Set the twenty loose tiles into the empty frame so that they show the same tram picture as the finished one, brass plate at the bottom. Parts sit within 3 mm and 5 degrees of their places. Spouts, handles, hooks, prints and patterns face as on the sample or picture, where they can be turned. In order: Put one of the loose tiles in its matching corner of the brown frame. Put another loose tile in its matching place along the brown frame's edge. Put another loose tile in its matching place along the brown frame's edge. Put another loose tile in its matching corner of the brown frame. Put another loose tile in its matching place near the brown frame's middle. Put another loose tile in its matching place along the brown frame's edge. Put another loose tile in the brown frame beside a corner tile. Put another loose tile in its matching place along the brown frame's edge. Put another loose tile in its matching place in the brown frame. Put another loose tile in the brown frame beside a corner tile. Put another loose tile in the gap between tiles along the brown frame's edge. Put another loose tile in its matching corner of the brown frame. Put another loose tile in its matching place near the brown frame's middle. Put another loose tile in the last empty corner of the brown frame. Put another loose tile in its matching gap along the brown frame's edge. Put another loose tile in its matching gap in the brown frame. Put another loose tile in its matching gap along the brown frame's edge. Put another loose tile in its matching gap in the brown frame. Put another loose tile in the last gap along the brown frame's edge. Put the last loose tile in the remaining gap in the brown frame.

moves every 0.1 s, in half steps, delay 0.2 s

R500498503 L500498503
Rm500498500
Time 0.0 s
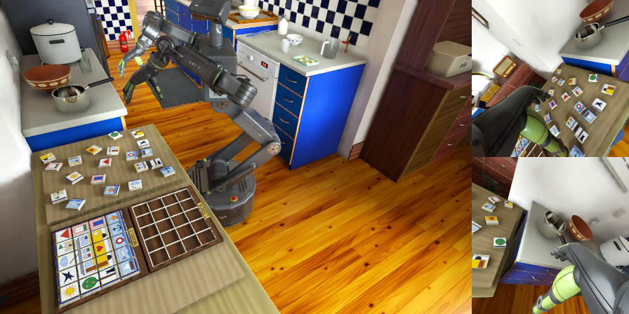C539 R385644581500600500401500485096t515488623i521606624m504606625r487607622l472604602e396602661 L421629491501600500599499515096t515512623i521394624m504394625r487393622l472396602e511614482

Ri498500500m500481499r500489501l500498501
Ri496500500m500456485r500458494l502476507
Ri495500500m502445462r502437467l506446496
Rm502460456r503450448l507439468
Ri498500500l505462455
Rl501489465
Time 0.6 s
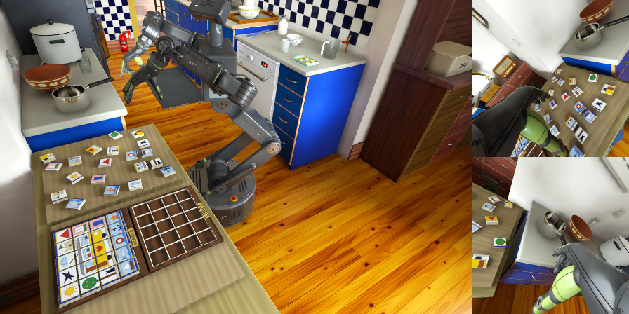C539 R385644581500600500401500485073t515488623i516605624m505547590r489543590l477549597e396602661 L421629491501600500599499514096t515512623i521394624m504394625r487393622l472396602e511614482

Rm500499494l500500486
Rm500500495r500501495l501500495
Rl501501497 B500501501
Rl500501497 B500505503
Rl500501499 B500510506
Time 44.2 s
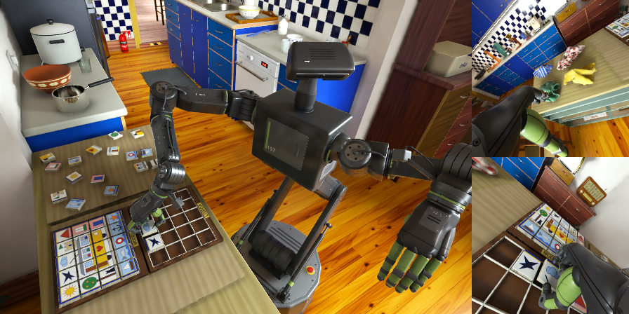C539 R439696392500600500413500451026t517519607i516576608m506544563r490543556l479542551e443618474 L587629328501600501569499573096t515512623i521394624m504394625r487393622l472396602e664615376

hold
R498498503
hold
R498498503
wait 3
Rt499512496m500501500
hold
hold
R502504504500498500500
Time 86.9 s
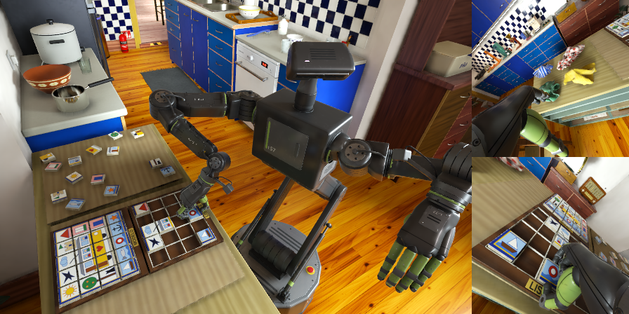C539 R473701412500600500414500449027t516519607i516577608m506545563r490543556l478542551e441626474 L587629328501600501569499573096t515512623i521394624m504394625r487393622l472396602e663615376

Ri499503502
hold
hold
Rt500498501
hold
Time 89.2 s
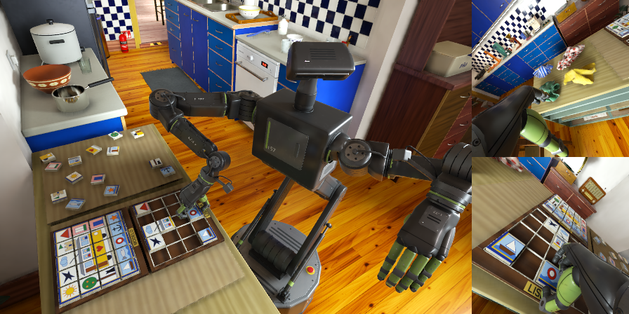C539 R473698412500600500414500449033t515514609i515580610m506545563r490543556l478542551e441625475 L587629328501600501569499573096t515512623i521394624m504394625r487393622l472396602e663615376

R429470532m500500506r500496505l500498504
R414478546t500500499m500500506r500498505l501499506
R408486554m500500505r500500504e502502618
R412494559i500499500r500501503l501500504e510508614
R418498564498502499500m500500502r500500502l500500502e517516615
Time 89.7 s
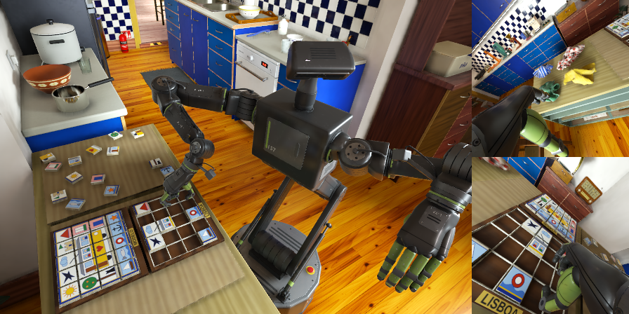C539 R454691422500600500414500449032t515515609i515580610m506544572r490540563l479539557e440621500 L587629328500600501569499573096t515512623i521394624m504394625r487393622l472396602e664615376

R422498572r500500502
R429500579
R435500584r500500501
R445500588
R453500594
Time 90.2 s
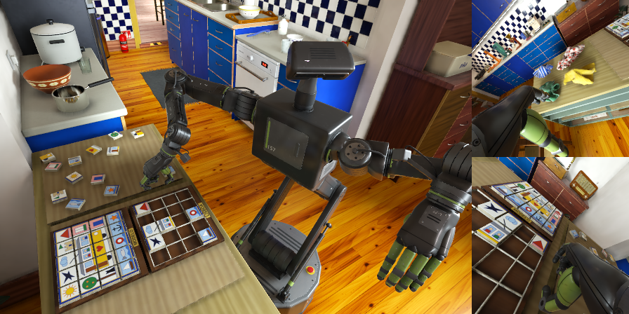C539 R434691441500600500413500450032t515515608i515580610m506544574r490541566l478539559e449628530 L587629328500600501569499573096t515512623i521394624m504394625r487393622l472396602e664615376

R462502599
R469508599e578548583
R476514599e584552575
R484518595e584548562
R489522582501502498500
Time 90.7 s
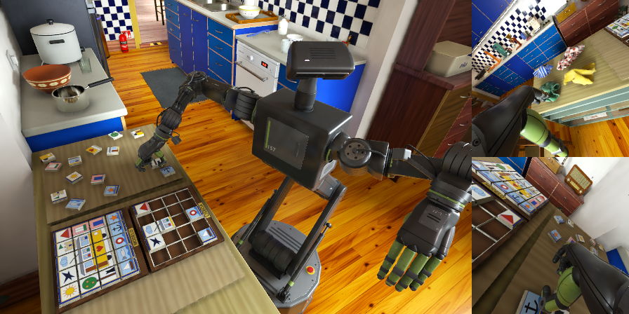C539 R425693468500600500413499450032t515515608i515579610m506544574r490541566l478539559e469641554 L587628329501600501569499573096t515512623i521394624m504394625r487393622l472396602e664615376

R494522562
R497520535
R498516516
R499510504
hold
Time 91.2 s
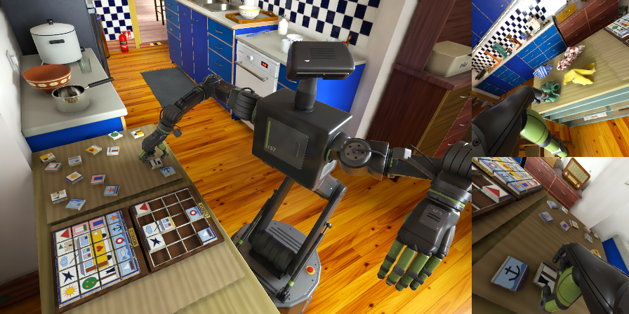C539 R423698482500600500413500451032t515515608i515579610m506544574r490541566l478539559e481646561 L587628329500600501569499573096t515512623i521394624m504394625r487393622l472396602e663615376

hold
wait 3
R498500496
R496500495
R498500496
hold
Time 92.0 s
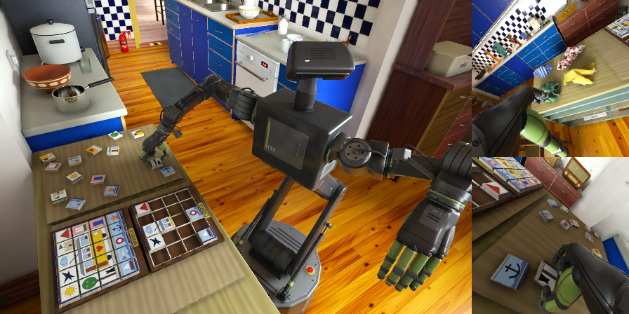C539 R423699482500600500413500451032t515515608i515579610m506544574r490541566l478539559e481646561 L587628329500600501569499573096t515512623i521394624m504394625r487393622l472396602e663615376

hold
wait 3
R500506497
R500514497
R500518497
R498516499
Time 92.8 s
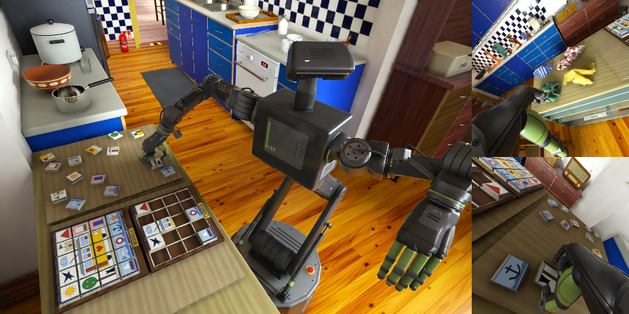C539 R424700481500600500413500451032t515515608i515579610m506544574r490541566l478539559e481645561 L587628329500600501569499573096t515512623i521394624m504394625r487393622l472396602e664615376

hold
R500502500
hold
Rt501505498i501496498
hold
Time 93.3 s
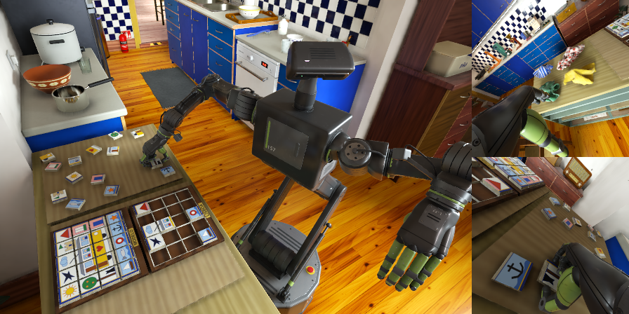C539 R424702481500600500413500451032t515515608i515579610m506544574r490541566l478539559e480645561 L587628329500600501569499573096t515512623i521394624m504394625r487393622l472396602e663615376

Ri501496498
Rt500500501i500499500
Rt500504500i500495499m500500497r500500498l500500498
Rt500509499i501491498r500500497l501500497
Rt500510498i501490498m500500497
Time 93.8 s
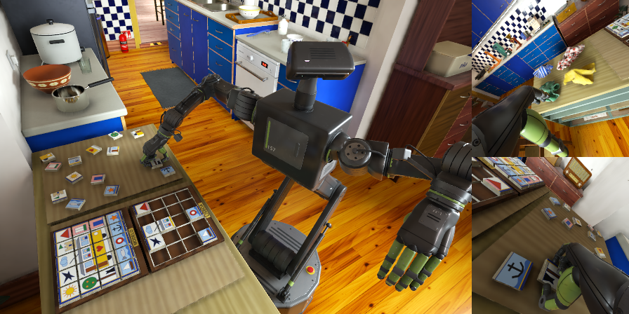C539 R424702481500600500413500451028t516517608i516577608m506544574r490541566l478539559e480645561 L587628329501600501569499573096t515512623i521394624m504394625r487393622l472396602e663615376

Rt501513496i502488496m500500497r500500497l501501498
Rm500500497r500500497l500500498
Rm500500497l500500498
Rm500500497r500500497l500500498
R498494499m500500497l500501498
R498486499
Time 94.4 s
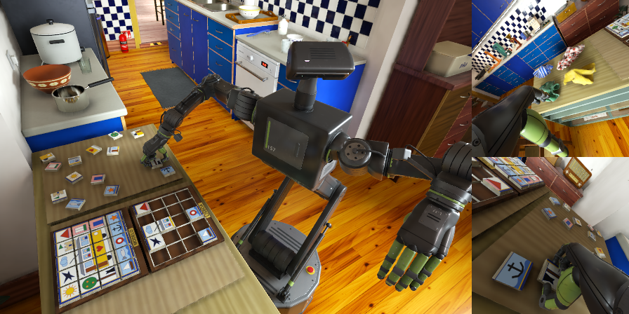C539 R424702481500600500413500451026t516518607i516576608m507544568r490540561l479540555e480645561 L587628329501600501569499573096t515512623i521394624m504394625r487393622l472396602e663615376

R503472490500496500500m500500497r500501498l500501498e500506500
R512460474500488500500
R523456452500480500500
R534464433500470500500m500501499r499501498l500501499
R539476420500464500500
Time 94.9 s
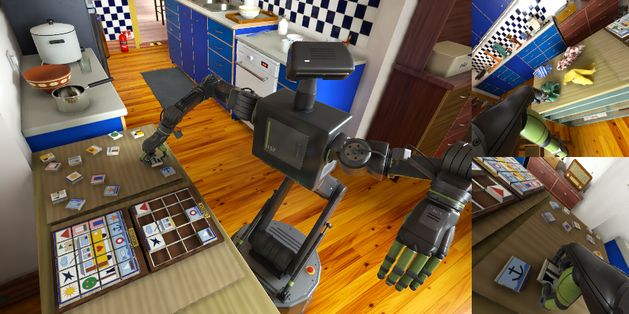C539 R425696478500600500416500446026t516519607i516576608m507544564r491541558l478541552e478645560 L587628329500600501569499573096t515512623i521394624m504394625r487393622l472396602e663615376

R542486416500462500500
R542492416500462500500
R542498419500462500500
R542500419500462500500
R541498418498462499500
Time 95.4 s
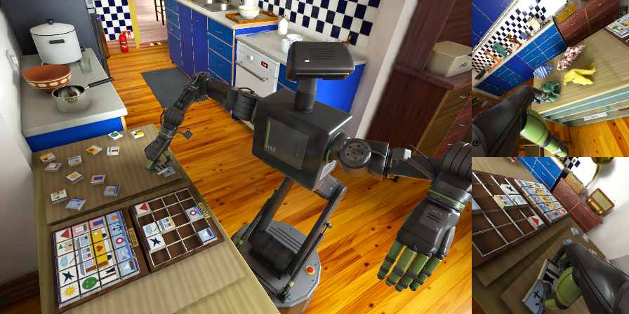C539 R436691457500600500438500422027t516519607i516576608m507545563r490542556l478542551e464638550 L587628328501600501569499573096t515512623i521394624m504394625r487393622l472396602e663615376

R541498418498464499500
R542498419498464499500e452464427
R542498419500462500500
R539496420499462502500
R542500419498462499500
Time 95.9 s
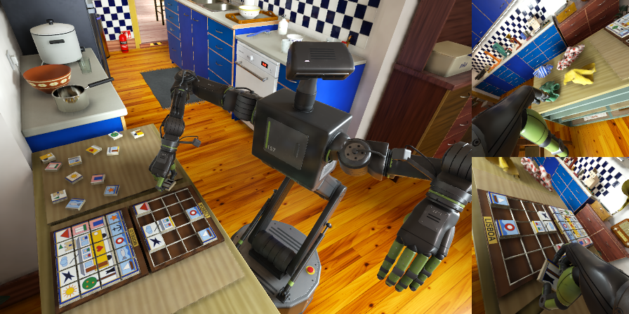C539 R448691435500600500468500405027t516519607i516576608m507545563r490542556l478542551e449629531 L587629328501600501569499573096t515512623i521394624m504394625r487393622l472396602e664615376

R542498419498464499500
R542498419497464500500e475474409
R543498422500462500500e481474404 Le500496503
R541498421500462500500e487482403
R542500419498462499500e492492402
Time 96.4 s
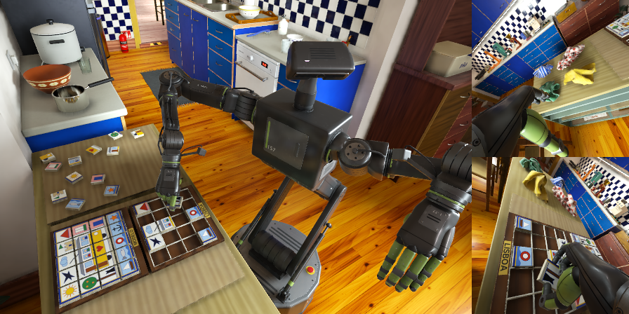C539 R459692414500600500503500400027t516519607i516576608m507545563r490542556l478542551e441622507 L587629328501600501569499573096t515512623i521394624m504394625r487393622l472396602e664615376

R541504421498464499500
R541504421497464500500
R539508430497466500500
R534510441500470500500
R524512458500478500500
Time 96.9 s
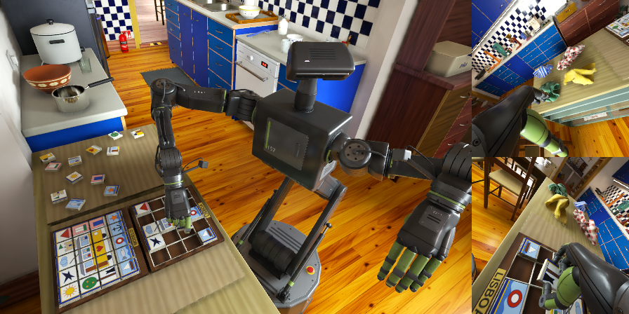C539 R471693392500600500537500407027t516519607i516576608m507545563r490542556l478542551e440623482 L587629328501600501569499573096t515512623i521394624m504394625r487393622l472396602e664615376

R513512475497488500500
R504510491497494500500
R501504498
hold
hold
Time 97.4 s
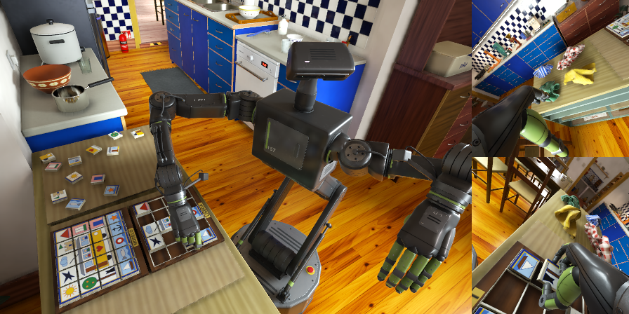C539 R475696383500600500550500413027t516519607i516576608m507545563r490542556l478542551e441628473 L587629328501600501569499573096t515512623i521394624m504394625r487393622l472396602e664615376

hold
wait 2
R498496506
R500496507
hold
hold
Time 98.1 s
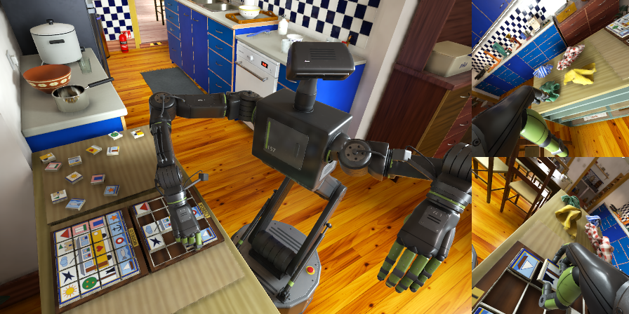C539 R475696383500600500550500413027t516519607i516576608m507545563r490542556l478542551e441627474 L587629328501600501569499573096t515512623i521394624m504394625r487393622l472396602e664615376

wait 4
R502504504500498500500e502496494
R504510505
R502512504
R502514504
R500512503
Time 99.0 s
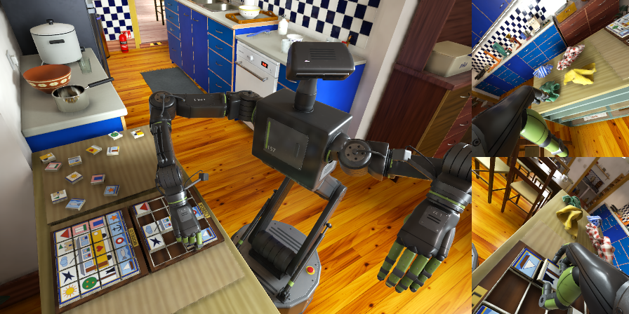C539 R476697384500600500551500414027t516519607i516576608m507545563r490542556l478542551e441627474 L587629328501600501569499573096t515512623i521394624m504394625r487393622l472396602e664615376

R500510503t500510497i501491497r500501500
R499506502t500503499i500497499
R499500502t500499500i500501500r500499500
Rt500497501i500503500r500499500
Rt499496503i499503502
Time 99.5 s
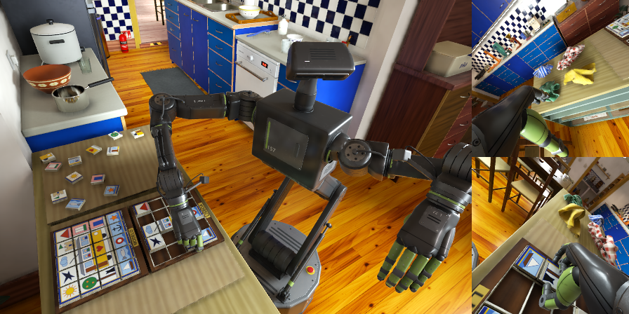C539 R476700384500600500551500414027t516518607i516576608m507545563r490543556l478542551e441629473 L587629328501600501569499573096t515512623i521394624m504394625r487393622l472396602e664615376

hold
Ri500501501
Rt500500499i500501501m500500502r500500501l500499501
Rt500500499i500502500
hold
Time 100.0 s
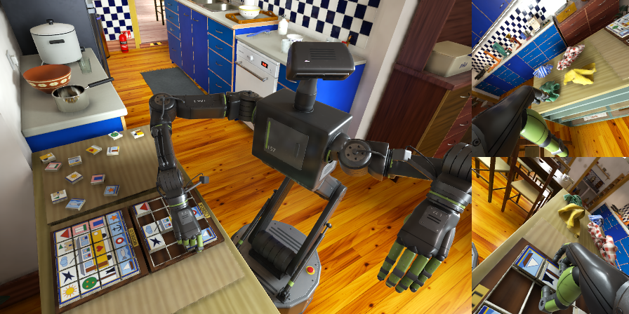C539 R476700384500600500551500414033t515514609i515580610m507545565r490541557l478541552e441629473 L587629328501600501569499573096t515512623i521394624m504394625r487393622l472396602e664615376

hold
hold
Ri500501501
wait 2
R500490503
R498480506
R492468521i500499500m500499502r500500502l501500502
R482464544500498500500i500499499m500499505r500499504l501499504
R469466572m500499507l500499503
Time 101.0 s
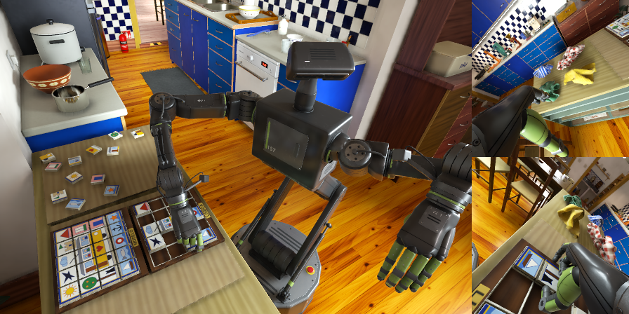C539 R476697385500600500551500414034t515514609i515581611m506545565r490541557l478541552e441627476 L587629328501600501569499573096t515512623i521394624m504394625r487393622l472396602e664615376

R461476590501498498500i500499499m500500506e490494594
R456486600m500500504r500500502l500500502e496500604
R458494601500496500500e503504607
R458498601m500500501r500500502
R458498601r500500502l500500502
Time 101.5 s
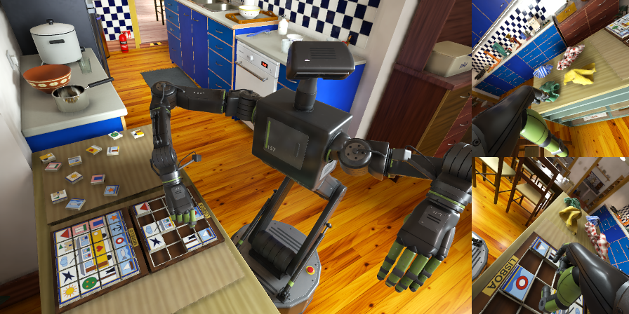C539 R466691406500600500552500415033t515514609i515580609m506544573r490541562l478540556e440626501 L587629328501600501569499573096t515512623i521394624m504394625r487393622l472396602e664615376

R457500602501498498500r500500502
R457500602501496498500r500500502
R456500600r500500502l501500501
R458500598
R458500598503498500500l501499501
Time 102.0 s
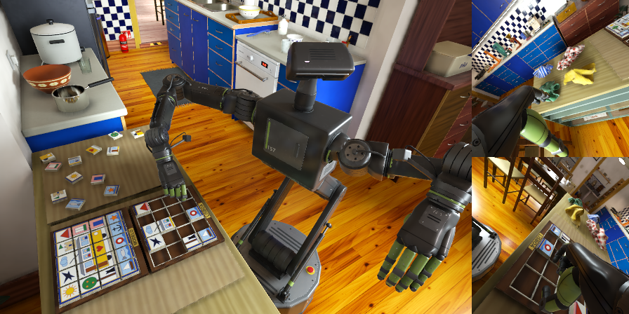C539 R455691433500600499554499416033t515514609i515580609m506544574r490540565l478540559e448632528 L587629328500600501569499573096t515512623i521394624m504394625r487393622l472396602e663615376

R456504600503496500500
R455510598500496500500
R457514595
R465520581
R472524561503498500500
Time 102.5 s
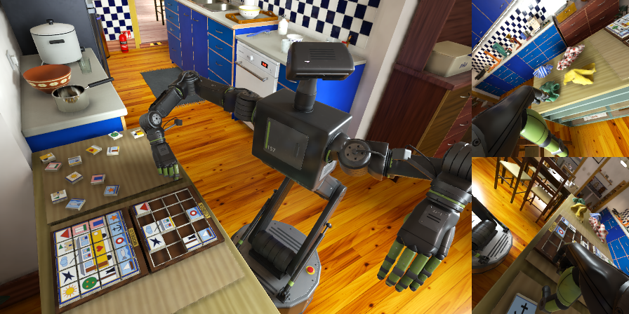C539 R444693459500600499556499417033t515514609i515580609m506544574r490540566l479539560e460635546 L587629328500600501569499573096t515512623i521394624m504394625r487393622l472396602e663615376

R483524537
R491520516
R496510505
hold
hold
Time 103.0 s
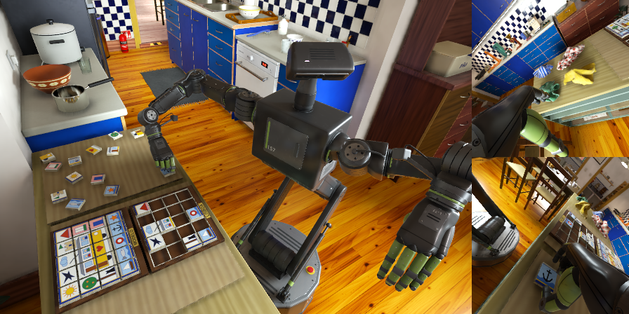C539 R439698472500600500557500418033t515514609i515580609m506544574r490540566l479539560e463636550 L587628329500600501569499573096t515512623i521394624m504394625r487393622l472396602e663615376

hold
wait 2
R498500496
R499500494
hold
hold
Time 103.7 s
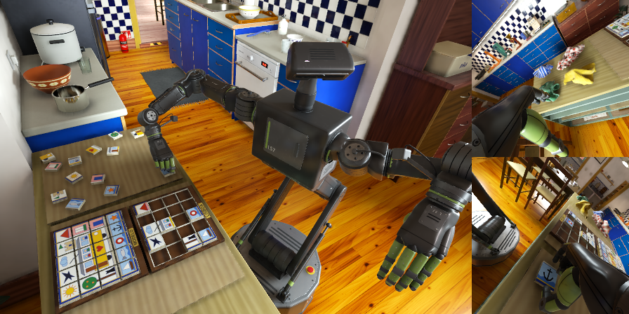C539 R439698471500600500557500418033t515514609i515580609m506544574r490540566l479539560e463635549 L587628329501600501569499573096t515512623i521394624m504394625r487393622l472396602e663615376

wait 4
R500506500
R500512500
R500514500
R500514500
R498512499
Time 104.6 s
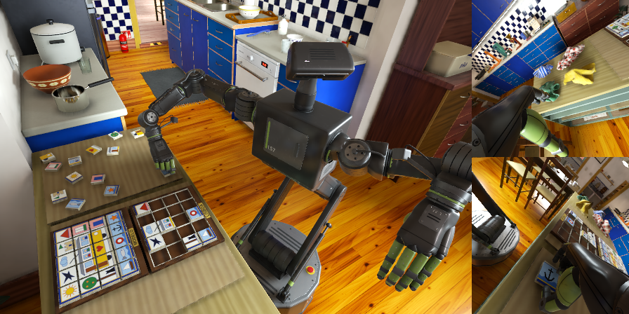C539 R439700471500600500557500418033t515514609i515580609m506544574r490540566l479539560e463635549 L587628329501600501569499573096t515512623i521394624m504394625r487393622l472396602e663615376

R498510499
R498506499
hold
hold
Rt501504497i501495498
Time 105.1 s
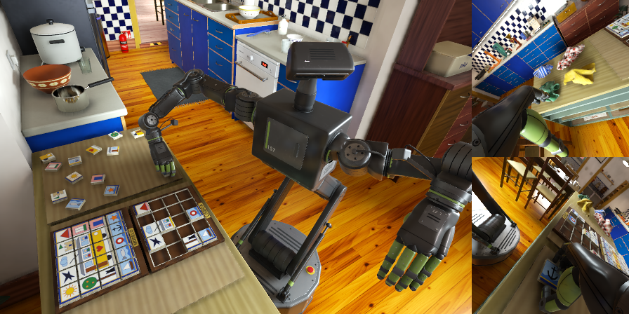C539 R439703471500600500557500418033t515514609i515580609m506544574r490540566l479539560e462635549 L587628328501600501569499573096t515512623i521394624m504394625r487393622l472396602e663615376

Rt501505497
hold
Rt500500501i500499500
Rt500504500i501495499m500500498r500500498l500500498
Rt500509499i501491497m500500497r500500497
Rt500511498i501490497m500500497l501500497
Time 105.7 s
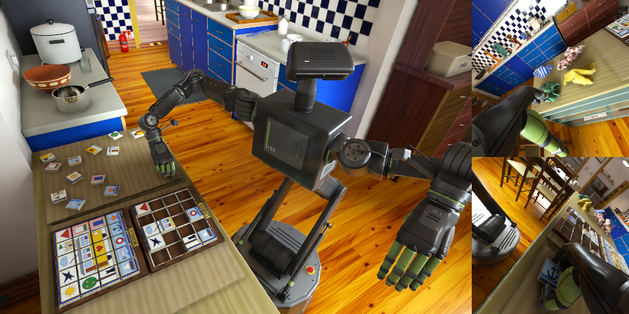C539 R439703471500600500557500418028t516517607i516577608m506544573r490540566l479539559e462635549 L587628328501600501569499573096t515512623i521394624m504394625r487393622l472396602e663615376

Rt501513496i502488496m500500497r500500497
Rm500500497r500500497l501501497
Rm500500497r500500497
Rm500500497r500500497l500500498
R500498500m500500497r500500497l500500498
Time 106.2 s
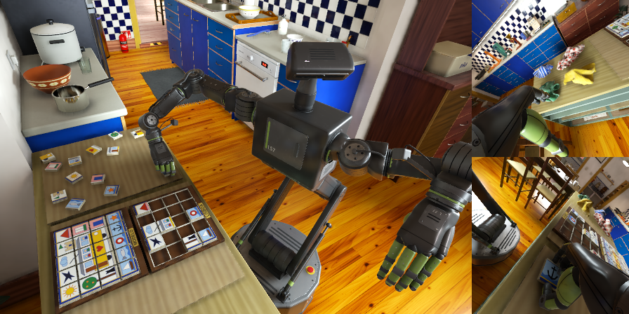C539 R439703471500600500557500418026t516519607i517576608m507544568r490540561l479540555e462635549 L587628328501600501569499573096t515512623i521394624m504394625r487393622l472396602e663615376

R500488500
R500476497m500500497r500501498l500501498
R496458489500504500500
R491444478500510500500
R481446461500522500500m500501499r499501499l500501499
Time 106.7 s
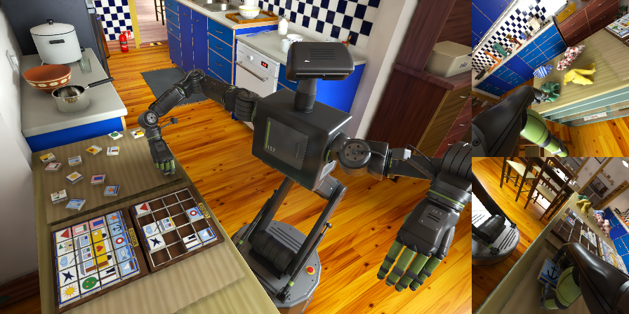C539 R439698470500600500556500417026t517519607i517576608m507544564r490541558l479541552e463635549 L587628329501600501569499573096t515512623i521394624m504394625r487393622l472396602e663615376

R478462446500534500500
R478480442500540500500
R482492447500540500500r500501499
R487498451500540500500
R493500455500538500500
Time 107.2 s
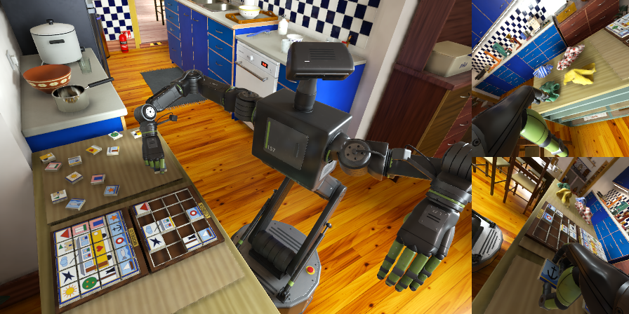C539 R434690458500600500529500404027t517519607i517576608m507545563r490542557l478542551e459635545 L587629328501600501569499573096t515512623i521394624m504394625r487393622l472396602e663615376

R497500460500538500500
R499498464500540500500
R502498464500540500500
R503500465499540502500
R505500469499540502500
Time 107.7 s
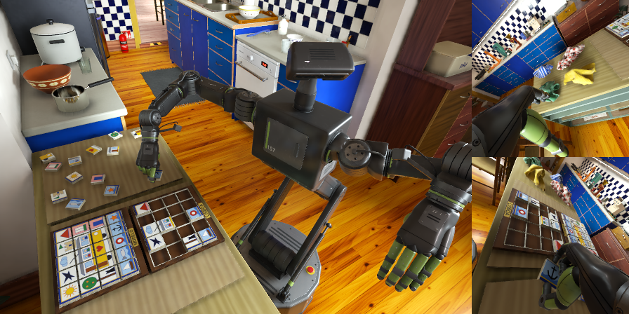C539 R433690447500600500494500400027t517519607i517576608m507545563r490542556l478542551e456634542 L587628328501600501569499573096t515512623i521394624m504394625r487393622l472396602e663615376

R507498470500540500500e487492483
R507498473500540500500e485488479 Le502496504
R509498474500540500500
R512498477500540500500
R515500476500540500500
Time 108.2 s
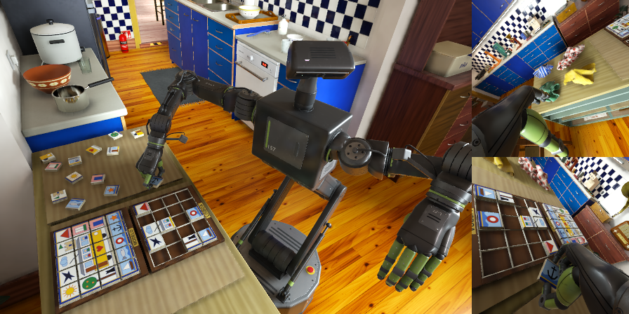C539 R435690439500600500459500409027t517519607i517576608m507545563r490542556l478542551e453633537 L587629328501600501569499573096t515512623i521394624m504394625r487393622l472396602e664614377

R514500478500540500500
R514498478500540500500
R515498479500540500500
R517498480500540500500
R519500481500540500500
